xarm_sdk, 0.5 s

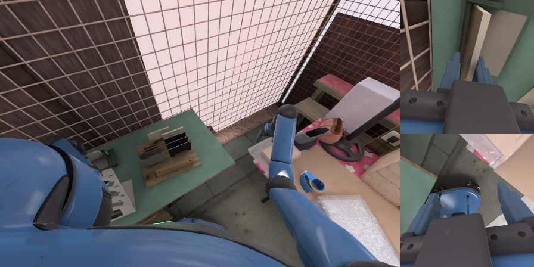R 617 -234 226, 0 0 -100, 0 -100 0, 94. L 334 784 122, 18 18 -97, -68 -69 -25, 25. Base. Camera 102 18 903, 57 14 -81, 24 -97 0
right.set_servo_cartesian([617.0, -234.2, 226.5, 180.0, 0.0, 0.0])
right.set_gripper_position(850)
left.set_servo_cartesian([333.9, 784.3, 121.6, -165.4, -0.1, -44.9])
left.set_gripper_position(226)
base.move(0.0, 0.0, 0.0)

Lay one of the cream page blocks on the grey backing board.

right.set_servo_cartesian([617.0, -234.3, 226.4, 180.0, 0.0, 0.0])
left.set_servo_cartesian([333.4, 784.3, 121.9, -165.3, -0.1, -44.9])
left.set_gripper_position(607)
